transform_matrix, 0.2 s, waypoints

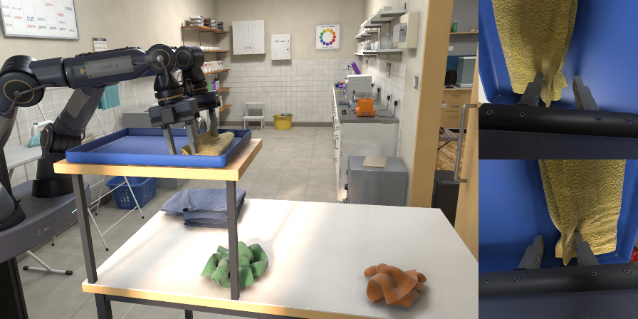R 637 -109 1190, 18 -1 -98, 98 -2 18, 45. L 642 84 1191, 18 -1 -98, -98 2 -18, 45. Base. Camera 959 -980 1415, -20 94 -27, 98 20 -3
right matrix: 0.023 0.984 0.178 0.637 1.000 -0.022 -0.007 -0.109 -0.003 0.178 -0.984 1.190; gripper: 0.045
left matrix: -0.026 -0.984 0.177 0.642 -1.000 0.025 -0.010 0.084 0.006 -0.177 -0.984 1.191; gripper: 0.045
base: 0.000 0.000 0.000

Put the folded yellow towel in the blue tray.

right matrix: 0.023 0.984 0.175 0.637 1.000 -0.022 -0.007 -0.109 -0.003 0.175 -0.985 1.192
left matrix: -0.026 -0.983 0.179 0.642 -1.000 0.025 -0.008 0.084 0.004 -0.179 -0.984 1.193
